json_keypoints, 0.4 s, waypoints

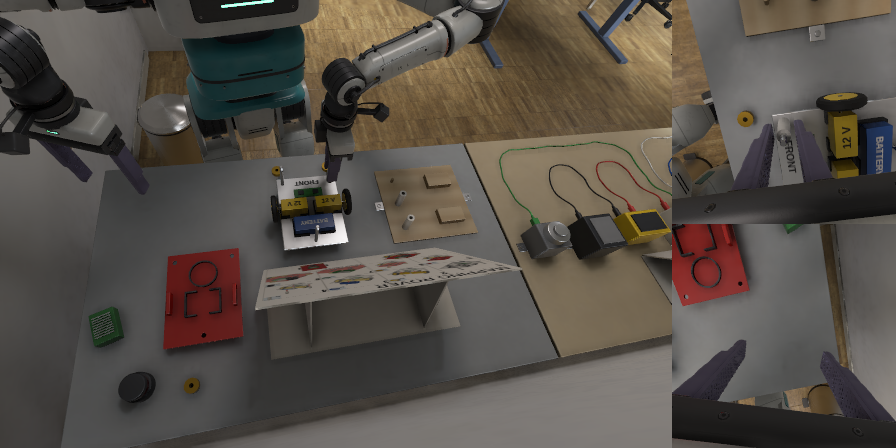R 340 -330 183, 0 0 -100, -54 -84 0, 102. L 375 108 82, 0 0 -100, 98 -19 0, 28. Base. Camera 813 -123 736, -40 25 -88, 37 93 10
{"right": {"points": [339.6, -329.8, 303.1, 372.7, -278.4, 183.3, 307.4, -380.9, 183.0]}, "left": {"points": [375.5, 107.6, 201.6, 398.7, 103.2, 81.5, 351.3, 112.6, 81.7]}, "base": [0.0, 0.0, 0.000]}

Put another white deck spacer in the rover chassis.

{"right": {"points": [339.6, -329.8, 303.1, 372.7, -278.4, 183.3, 307.3, -380.9, 183.0]}, "left": {"points": [379.1, 112.9, 262.0, 402.6, 108.9, 142.0, 355.1, 117.2, 142.1]}}
